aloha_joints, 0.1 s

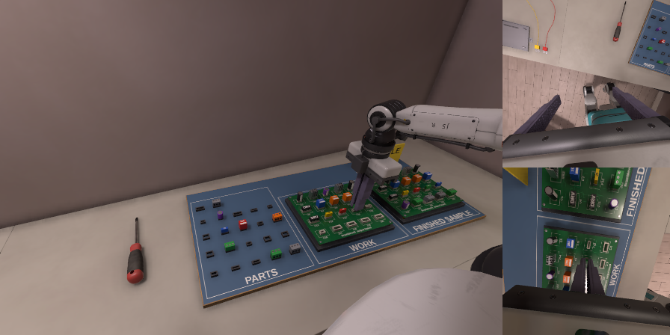R joints 64 100 -77 92 -86 77 -74, 305 -614 60, 0 0 -100, -91 41 0, 5. L joints 150 30 -110 98 141 -98 61, 350 130 394, 0 0 -100, 0 -100 0, 128. Torso joints 358. Base. Head -42 34. Camera 135 -59 525, 61 -56 -57, -68 -74 0
[2.611, 0.531, -1.928, 1.704, 2.457, -1.702, 1.065, 1.00, 1.125, 1.754, -1.349, 1.601, -1.497, 1.349, -1.298, 0.04, 0.358, 0.000, 0.000, 0.000, -0.741, 0.601]

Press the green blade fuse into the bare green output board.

[2.608, 0.524, -1.928, 1.697, 2.457, -1.703, 1.065, 1.00, 1.108, 1.745, -1.371, 1.587, -1.494, 1.312, -1.306, 0.00, 0.358, 0.000, 0.000, 0.000, -0.740, 0.601]
